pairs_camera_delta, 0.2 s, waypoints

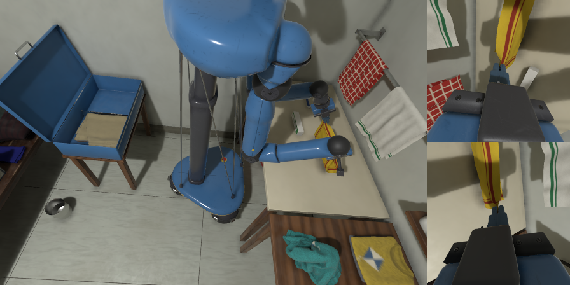R 557 58 957, 48 20 85, 86 -27 -43, 2. L 568 -115 1075, 50 52 69, -86 27 43, 2. Base. Camera 1215, 10 -58 -81

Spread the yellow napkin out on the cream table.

R: position x=-26 y=+11 z=+18 rotation rx=-1.2 ry=-1.8 rz=+2.4 grip=-2 | L: position x=-25 y=+12 z=+18 rotation rx=+0.3 ry=-2.4 rz=+1.7 grip=-2 | base forward=+0 left=+0 turn_left=+0.0
